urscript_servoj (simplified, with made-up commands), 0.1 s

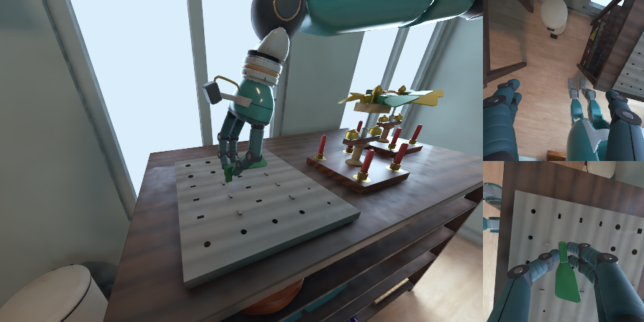R joints 77 78 -69 123 86 -66 64, 419 -201 117, 15 23 -96, 99 -2 15, 7, tips 0 -13 146, 12 11 146, -12 12 147. L joints 101 66 -53 90 -77 114 -39, 472 244 358, 0 0 -100, 0 -100 0, 126, tips 0 75 145, 12 -74 147, -12 -74 147. Torso joints 471. Base. Head -35 25. Camera 183 -53 254, 74 -52 -42, -57 -82 0
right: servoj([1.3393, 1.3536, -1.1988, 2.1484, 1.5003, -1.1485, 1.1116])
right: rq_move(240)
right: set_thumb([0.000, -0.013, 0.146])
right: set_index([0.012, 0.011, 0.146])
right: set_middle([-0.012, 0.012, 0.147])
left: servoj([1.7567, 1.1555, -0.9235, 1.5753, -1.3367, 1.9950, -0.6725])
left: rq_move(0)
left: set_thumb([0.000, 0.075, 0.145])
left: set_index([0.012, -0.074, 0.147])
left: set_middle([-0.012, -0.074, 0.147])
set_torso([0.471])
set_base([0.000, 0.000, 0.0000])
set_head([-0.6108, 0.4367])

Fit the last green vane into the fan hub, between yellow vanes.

right: servoj([1.3233, 1.4919, -1.1469, 2.0929, 1.7023, -1.1671, 0.6816])
right: rq_move(255)
right: set_thumb([0.000, -0.002, 0.141])
right: set_index([0.012, 0.004, 0.143])
right: set_middle([-0.012, 0.004, 0.144])
set_base([0.000, 0.000, 0.0001])
set_head([-0.6086, 0.4372])
